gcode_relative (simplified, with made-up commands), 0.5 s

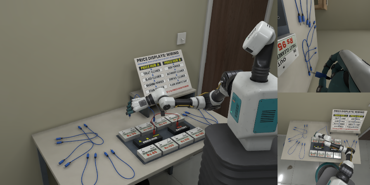R 520 -412 126, 64 -44 -63, 67 72 19, 1, tips 19 34 106, 20 56 108, 7 45 63, -10 43 56, -22 41 51. Base. Camera 565 958 899, -7 -90 -42, -100 7 2

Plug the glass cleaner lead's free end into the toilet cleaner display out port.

G91 G1 X-7.9 Y14.6 Z-29.8 A-9.9 B-2.0 C9.1 S0.0
